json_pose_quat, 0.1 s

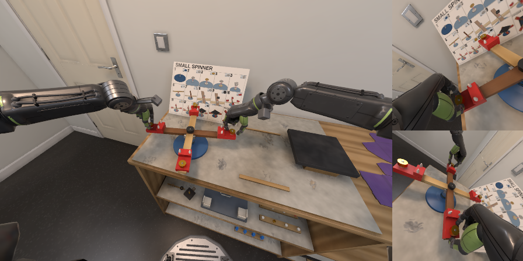R 509 -127 133, 0 0 -100, 49 87 0, 20, tips 15 22 124, 15 71 126, 7 43 74, -10 40 66, -21 39 59. L 529 229 132, -1 0 -100, -100 -2 1, 8, tips 14 -31 124, 16 -64 125, 7 -44 66, -10 -40 58, -21 -40 53. Base. Head 3 44. Camera 105 5 509, 72 4 -69, 5 -100 0
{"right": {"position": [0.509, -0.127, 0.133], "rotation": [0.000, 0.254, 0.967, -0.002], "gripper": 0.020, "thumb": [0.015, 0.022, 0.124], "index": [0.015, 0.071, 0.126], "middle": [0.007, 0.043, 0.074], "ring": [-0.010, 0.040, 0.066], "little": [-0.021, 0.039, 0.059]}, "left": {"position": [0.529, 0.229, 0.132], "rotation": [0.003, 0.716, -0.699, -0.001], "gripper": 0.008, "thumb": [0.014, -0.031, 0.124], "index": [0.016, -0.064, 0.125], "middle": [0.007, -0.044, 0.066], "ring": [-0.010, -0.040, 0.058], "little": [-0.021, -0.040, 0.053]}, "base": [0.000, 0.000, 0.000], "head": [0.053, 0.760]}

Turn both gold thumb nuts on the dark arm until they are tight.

{"right": {"position": [0.509, -0.125, 0.133], "rotation": [0.000, 0.082, 0.997, -0.002], "middle": [0.007, 0.044, 0.074], "ring": [-0.010, 0.040, 0.065]}, "left": {"rotation": [0.001, 0.585, -0.811, -0.001], "gripper": 0.000, "thumb": [0.018, -0.046, 0.120], "index": [0.018, -0.048, 0.120], "middle": [0.007, -0.044, 0.063], "ring": [-0.010, -0.041, 0.057], "little": [-0.021, -0.041, 0.051]}}
